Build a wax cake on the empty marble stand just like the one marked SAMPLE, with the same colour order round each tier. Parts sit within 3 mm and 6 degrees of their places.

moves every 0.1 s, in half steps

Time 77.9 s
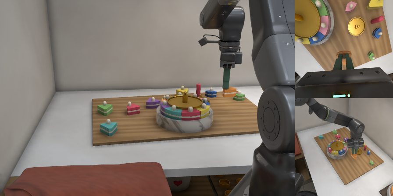C520 R567592526500600500524500597011e560476453

R447472447500412500500
R447472447500412500500
R447470447500412500500
R447470449498412500500
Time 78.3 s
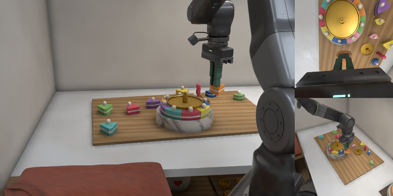C520 R554585514500600500452500588011e555469442

R447472447498412500500
R447474447500412500500
R449472446500414502500
R449474448500414502500
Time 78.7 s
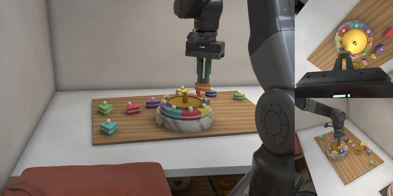C520 R544581504500600500413500548011e552464432

R449476450500416500500
R455484455500426500500
R462490461498440500500
R475500473498458500500
